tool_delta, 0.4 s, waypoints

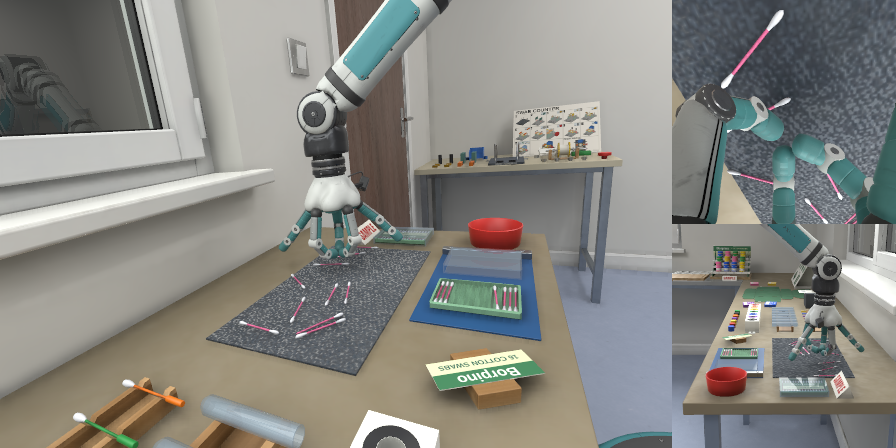R -17 219 607, 1 100 -2, -7 -2 -100, 13, tips 0 -15 133, 113 -36 129, 9 11 133, -9 12 133, -113 -37 129. Base. Camera 246, -3 25 97, 99 11 0

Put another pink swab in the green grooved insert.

R481484516503498515501t500500500i500500500m500500500r500500500l500500500 B500500500
